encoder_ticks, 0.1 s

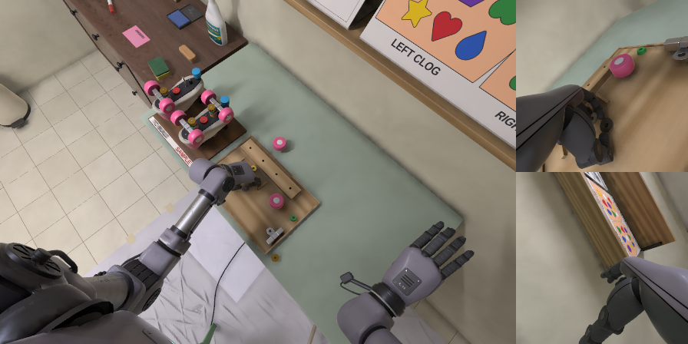R joints -26 0 136 123 21 -151, 444 -255 299, 75 -49 -44, 58 16 80, 96, tips 15 -12 123, 26 105 124, 5 106 125, -16 106 122, -40 102 103. L joints -6 2 95 26 -60 -42, 419 221 5, 0 0 -100, -82 58 -1, 12, tips 15 -26 108, 22 -64 109, 5 -44 67, -12 -42 59, -27 -39 54. Torso joints 602. Base. Head 33 69. Camera 207 30 869, 30 20 -93, 54 -84 0
1747,2052,3595,3452,2286,330,96,15,-12,123,26,105,124,5,106,125,-16,106,122,-40,102,103,1977,2076,3134,2347,1370,1572,12,15,-26,108,22,-64,109,5,-44,67,-12,-42,59,-27,-39,54,602,0,0,2048,2423,2831

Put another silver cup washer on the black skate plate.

1747,2052,3596,3452,2286,330,96,15,-12,123,26,105,124,5,106,125,-16,106,122,-40,102,103,1976,2075,3134,2347,1371,1572,25,15,-18,109,23,-74,110,5,-44,72,-12,-41,64,-27,-38,58,602,0,0,2048,2421,2830
